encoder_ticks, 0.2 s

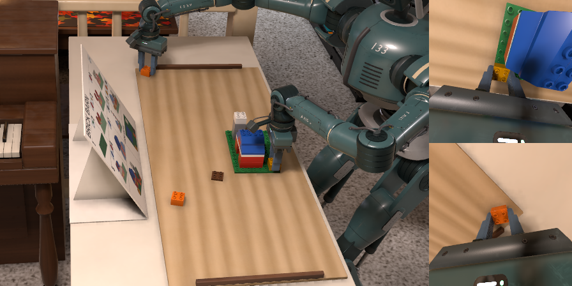R joints 90 47 -107 42 -77 78 -50, 565 -499 27, 1 0 -100, 69 -72 0, 30. L joints 85 30 -94 110 84 -85 63, 398 77 36, -1 0 -100, -29 -96 0, 30. Torso joints 340. Base. Camera 1249 1351 1189, -37 -72 -59, -91 40 9
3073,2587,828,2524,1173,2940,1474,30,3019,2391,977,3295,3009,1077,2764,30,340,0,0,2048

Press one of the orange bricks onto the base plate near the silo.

3072,2584,828,2517,1174,2941,1471,0,3004,2391,967,3287,2992,1088,2760,0,339,0,0,2048
